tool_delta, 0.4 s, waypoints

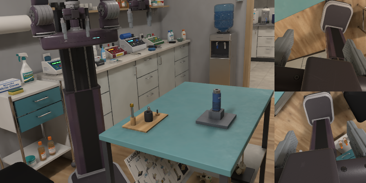R -291 93 1239, 0 100 0, -92 0 -39, 94. L 11 75 1407, 0 100 0, -92 0 -39, 94. Base. Camera 537, -2 30 95, 100 7 0

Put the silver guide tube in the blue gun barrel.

R499499500500500500500 L499499500500500500500 B464570359
